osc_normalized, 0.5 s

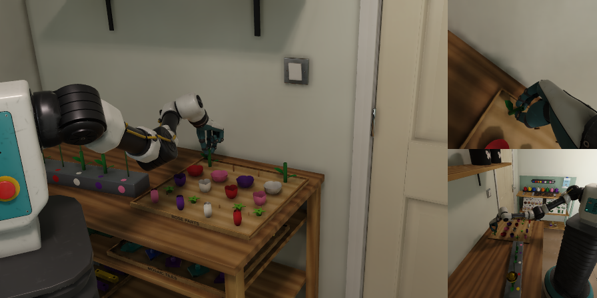R 549 -630 72, 0 0 -100, 60 -80 0, 6, tips 15 36 125, 24 57 125, 7 58 126, -9 40 66, -21 39 60. Base. Camera -948 -135 693, 87 -32 -37, -36 -93 -5

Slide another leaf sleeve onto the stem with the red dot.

[0.000, 0.000, 0.000, 0.000, 0.000, 0.000, 1.00, 0.001, 0.034, -0.013, -0.004, -0.010, -0.004, 0.001, -0.009, -0.004, 0.000, 0.000, -0.013, -0.001, 0.000, -0.013, 0.000, 0.000, 0.000]
